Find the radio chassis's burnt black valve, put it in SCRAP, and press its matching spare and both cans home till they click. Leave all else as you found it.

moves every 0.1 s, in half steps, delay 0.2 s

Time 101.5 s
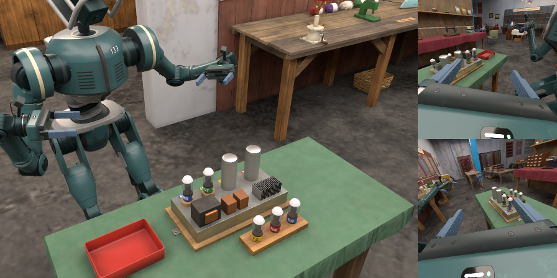C534 R402647485598507521522494403110e342707513 L500658584462507408410523538110e458686662

hold
B500501500
B501503499
B503507498
B504510498
B505514497
B506517497
B507520496
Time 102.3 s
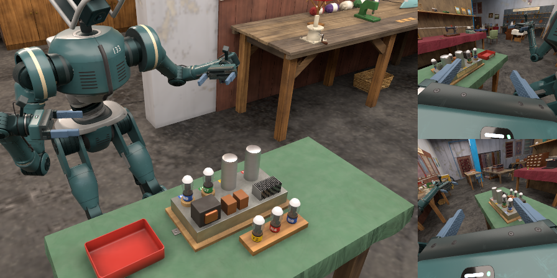C534 R405647486598507521521494402110e346707515 L504658584462507408411523539110e463686663

B508522495
B510525494
B511528494
B511530494
B511532493
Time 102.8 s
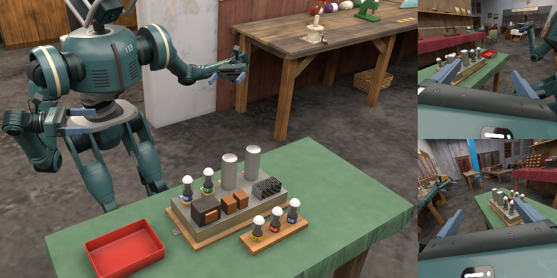C534 R415647490598507519519494402110e358707520 L516658586460507409411523540110e478686666

B512533493
B513535492
B514536492
B514537492
B515538492
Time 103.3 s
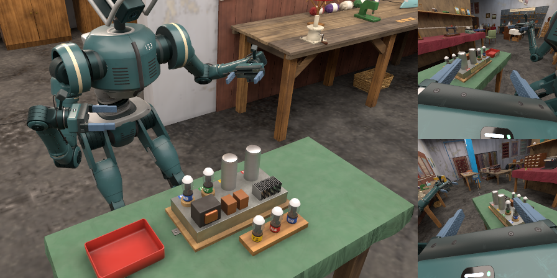C534 R431647495598507516516494402110e375707528 L535658589458507410413523543110e499686670

B515539492
B514539492
B514538491
B514537491
B514536492
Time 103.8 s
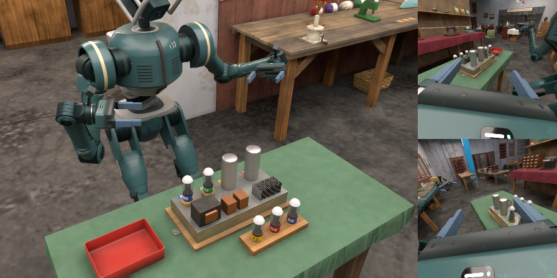C534 R450647501599507513513494401110e394707535 L556658592455507411414523545110e523686674

B513536493
B513534493
B512532493
B511531493
B511529494
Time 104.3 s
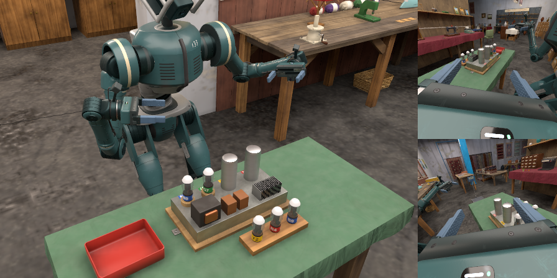C534 R467647506599507510510494401110e413707541 L576658593452507412415523548110e545686676

B510526494
B509523495
B507520495
B506518496
B505515497
